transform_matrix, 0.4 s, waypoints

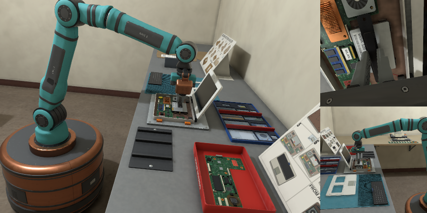R 455 608 49, -1 0 -100, 36 93 0, 13. Camera 1367 155 478, -84 33 -43, 32 94 9
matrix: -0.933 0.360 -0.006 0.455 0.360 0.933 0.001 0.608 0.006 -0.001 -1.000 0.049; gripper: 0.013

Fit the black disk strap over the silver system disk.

matrix: -0.933 0.360 -0.002 0.461 0.360 0.933 0.001 0.606 0.002 0.000 -1.000 0.043; gripper: 0.009
